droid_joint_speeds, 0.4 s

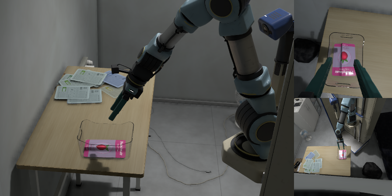R joints 30 17 -42 130 71 25 91, 396 -555 171, 37 -34 -87, -68 -74 0, 52. Torso joints 581. Camera 1169 464 965, -58 -64 -50, -75 66 4

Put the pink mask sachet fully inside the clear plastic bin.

done
